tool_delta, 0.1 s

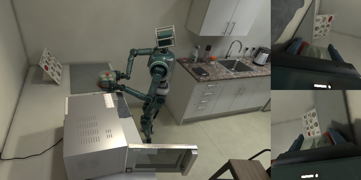R -174 1083 1741, -97 10 20, 11 99 3, 87. L -220 1083 1523, -97 10 24, -9 -99 6, 88. Base. Camera 2056, 7 59 81, 99 -11 0

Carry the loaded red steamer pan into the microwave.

R486499499500498502501 L486501501500498498500 B500500500
